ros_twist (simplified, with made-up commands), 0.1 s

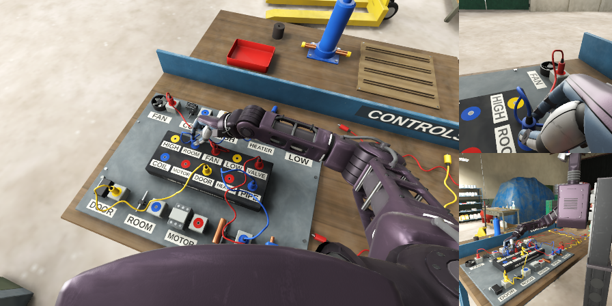R 438 100 80, -28 56 -78, 86 51 5, 3, tips 14 29 104, 13 51 105, 6 38 53, -9 36 47, -18 35 43. Base. Head 0 62. Camera 114 -2 608, 47 0 -88, 0 -100 0

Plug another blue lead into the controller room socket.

twist: {linear: {x: 0.000, y: 0.000, z: 0.000}, angular: {x: 0.00, y: 0.00, z: 0.00}}
gripper: {position: 0.000}
thumb: {thumb_x: 0.000, thumb_y: 0.000, thumb_z: 0.000}
index: {index_x: 0.000, index_y: 0.000, index_z: 0.000}
middle: {middle_x: 0.000, middle_y: 0.000, middle_z: 0.000}
ring: {ring_x: 0.000, ring_y: 0.000, ring_z: 0.000}
little: {little_x: 0.000, little_y: 0.000, little_z: 0.000}
cmd_vel: {linear: {x: 0.000, y: 0.000}, angular: {z: 0.00}}
head: {pan: 0.00, tilt: 0.00}
